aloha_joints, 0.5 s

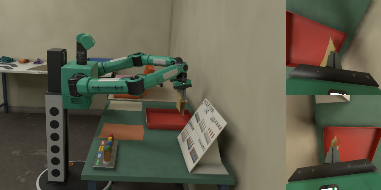R joints 99 26 -83 66 -94 95 -61, 762 -186 206, 17 0 -99, -97 -18 -17, 2. L joints 106 8 -99 55 -80 87 -33, 761 26 207, 16 -1 -99, 97 18 16, 2. Torso joints 514. Base. Camera 433 -2031 713, 3 97 -26, 100 -2 5
[1.858, 0.134, -1.727, 0.962, -1.389, 1.516, -0.576, 0.02, 1.720, 0.448, -1.447, 1.146, -1.640, 1.665, -1.062, 0.02, 0.514, 0.000, 0.000, 0.000]

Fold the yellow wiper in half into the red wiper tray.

[1.798, 0.016, -1.738, 0.692, -1.417, 1.484, -0.723, 0.00, 1.695, 0.369, -1.464, 0.955, -1.682, 1.587, -1.175, 0.01, 0.514, 0.000, 0.000, 0.000]
